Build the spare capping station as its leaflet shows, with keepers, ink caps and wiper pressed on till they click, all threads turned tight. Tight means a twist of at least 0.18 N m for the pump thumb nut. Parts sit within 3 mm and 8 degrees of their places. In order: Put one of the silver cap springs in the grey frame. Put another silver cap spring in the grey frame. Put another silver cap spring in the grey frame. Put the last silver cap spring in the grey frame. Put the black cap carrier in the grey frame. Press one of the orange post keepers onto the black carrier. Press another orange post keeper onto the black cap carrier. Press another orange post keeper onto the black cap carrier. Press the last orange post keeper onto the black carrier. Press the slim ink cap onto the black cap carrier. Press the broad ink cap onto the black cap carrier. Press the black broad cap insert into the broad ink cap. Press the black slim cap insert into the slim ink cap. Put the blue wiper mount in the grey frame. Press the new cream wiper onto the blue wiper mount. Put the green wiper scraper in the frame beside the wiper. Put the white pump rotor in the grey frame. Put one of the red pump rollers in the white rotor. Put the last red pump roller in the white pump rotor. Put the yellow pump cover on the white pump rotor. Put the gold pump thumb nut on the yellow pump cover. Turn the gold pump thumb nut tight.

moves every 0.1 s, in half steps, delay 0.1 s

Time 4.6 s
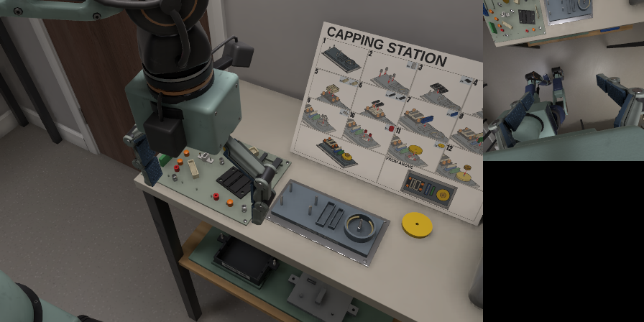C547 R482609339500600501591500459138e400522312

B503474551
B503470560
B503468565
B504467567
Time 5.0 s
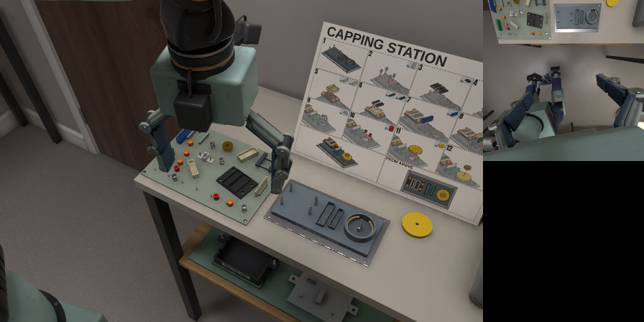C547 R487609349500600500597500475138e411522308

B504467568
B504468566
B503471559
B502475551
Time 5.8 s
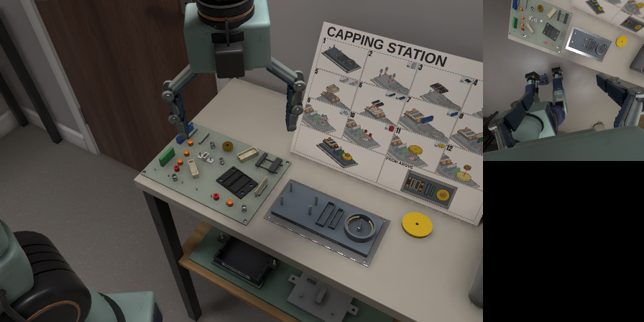C547 R491609368500600500600500505138e430522306

hold
hold
hold
hold
R498500516500502500460
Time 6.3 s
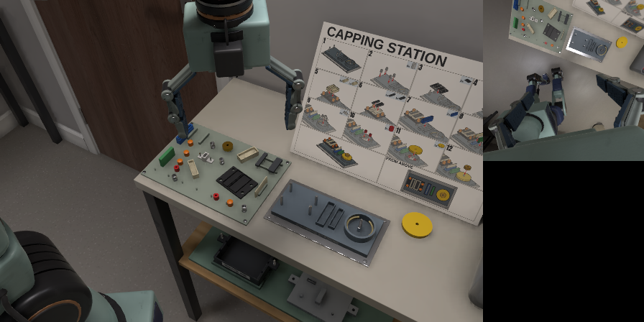C547 R491609368500600500600500505138e430522306

R492500535500504500460
R487500561500508500460
R484500581500512500460
R482502595500516500460
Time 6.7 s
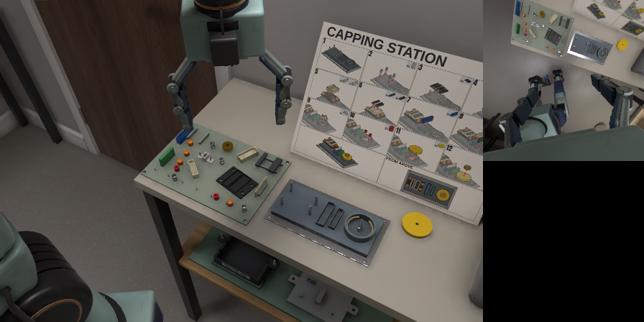C547 R489609378500600500600500500108e435522312

R480502600500518500460
R480500602502520501460
R480500602502522499472
R480500600502522499500
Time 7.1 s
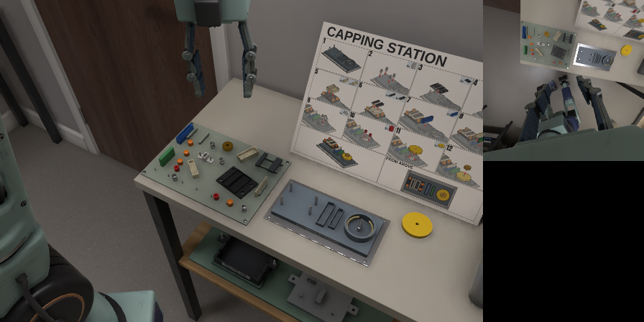C547 R484609400499600499599501485050e444524325

R479502604502522501500
R482516597502522501500
R484536587502522499500
R487562569502522499500
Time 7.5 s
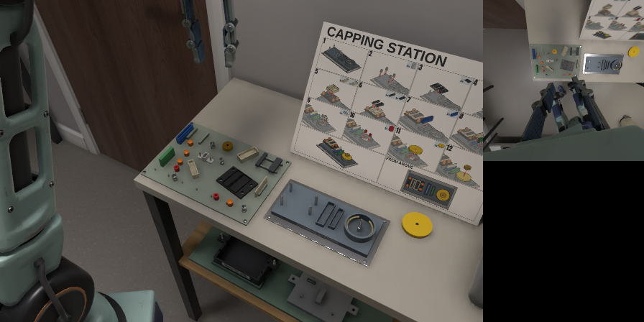C547 R479612421500600499595500469044e450530342

R491584549502522499500
R496596528502520501500
R498598516502518501500
R500586508502514499500
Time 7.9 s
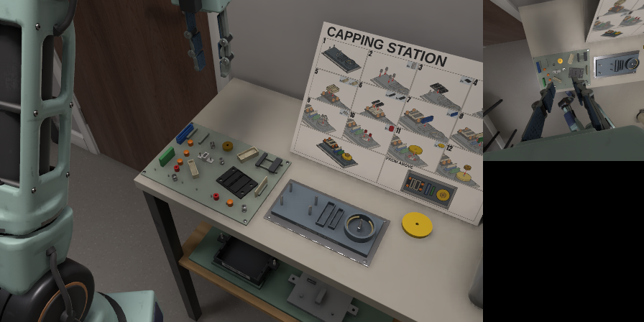C547 R477631431500600499589500454044e453536352

R499570504502510499500
R500554500502508501500
R500540500
R501524498500502500500e509506505
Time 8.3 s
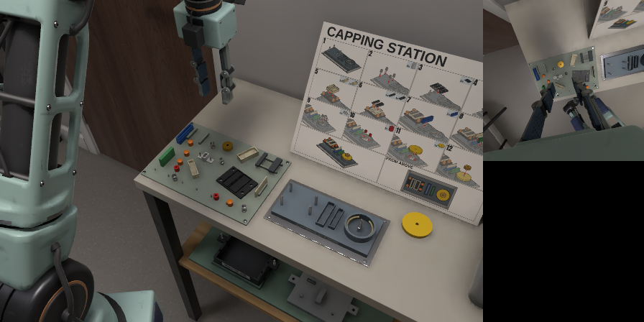C547 R477645432500600500585500447044e454538356

R500512500
hold
R500502500
hold
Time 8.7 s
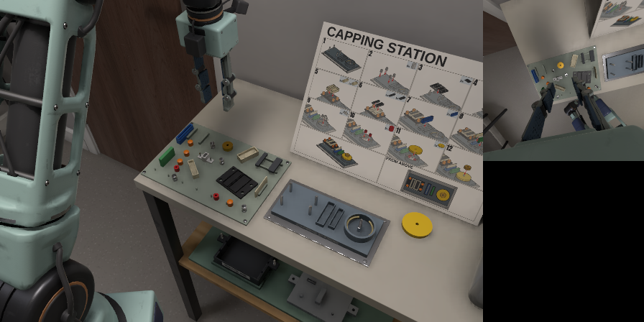C547 R477648432500600500585500447044e455539356

hold
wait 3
R503496488
R507494473500502500500
R513496452500504500500
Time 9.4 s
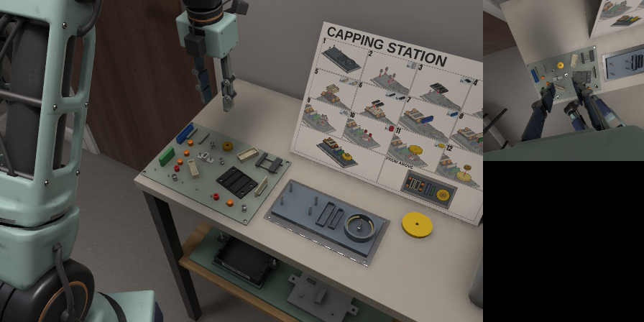C547 R478647430500600500585500447044e455538354

R518500434500504500474
R524500420500506500500
R526500412500506500500
R525504409499508502500
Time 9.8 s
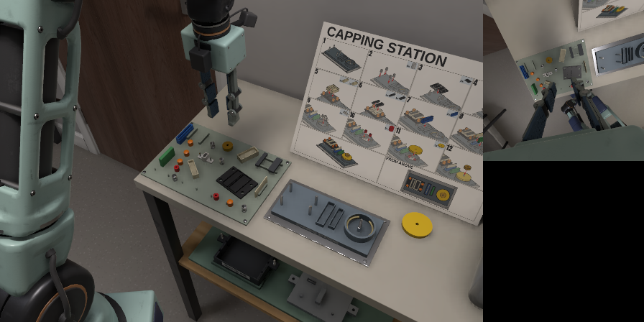C547 R482647415500600500582500443026e453531343

R524514413499508502500
R523540425498508499500
R517564440498508499500
R511582460498508501500
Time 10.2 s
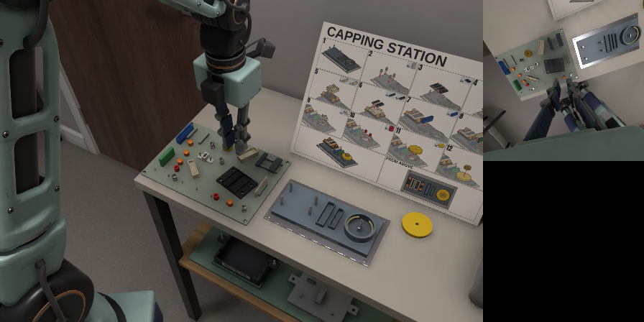C547 R487653398500600501579501438018e454529337

R507586473499508502500
R504582487500506500500
R502572492500506500500
R501558498
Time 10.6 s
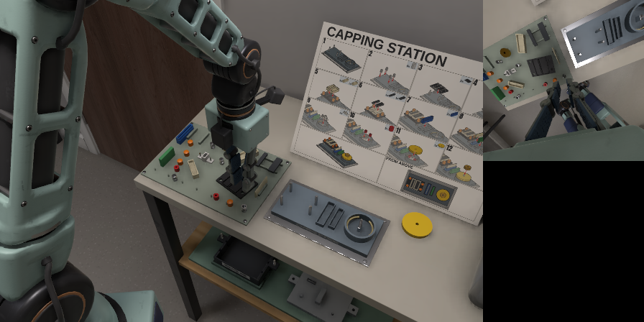C547 R489671393499600500575501434018e460535345

R501544498501502498500
R498532499
R498522499
R500514500
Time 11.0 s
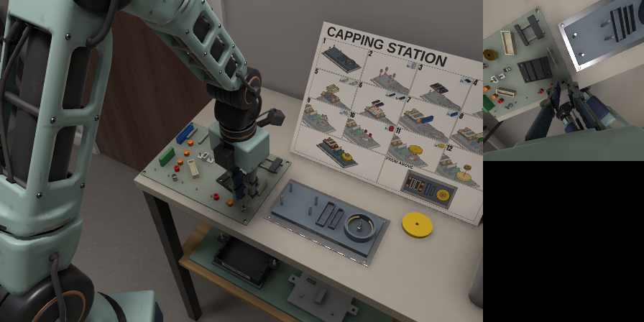C547 R489680392499600500574501433018e463538350

R500508500
hold
hold
hold
